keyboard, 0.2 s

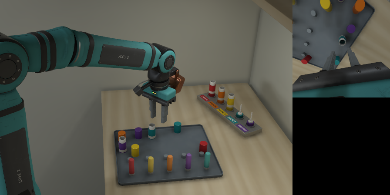R 43 737 1119, 1 100 0, -75 0 66, 37. Camera 823, 0 51 86, 100 0 0

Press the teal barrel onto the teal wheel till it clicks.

> a9 f3 s4
